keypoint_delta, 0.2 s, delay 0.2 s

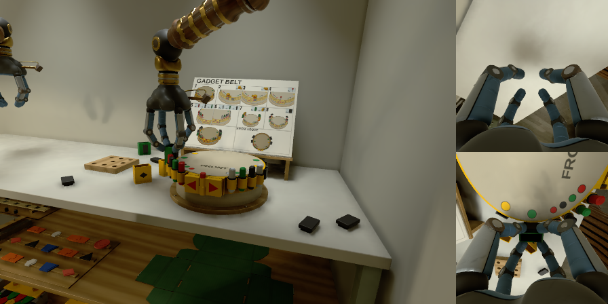R -166 170 721, 2 100 2, -80 3 -60, 38, tips 0 -29 178, 27 -1 177, 0 28 177, -28 0 177. L -888 87 1010, 0 100 0, 97 0 -23, 50, tips 0 35 179, 34 0 178, 0 -35 179, -35 0 179. Base. Camera 303, 1 25 97, 100 -4 0

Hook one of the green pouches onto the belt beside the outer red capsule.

R500513500497501497504501503t500500499i499500500m500500500r500500500 L500500500505500499496500501t500500500i500500500m500500500r500500500 B500500500
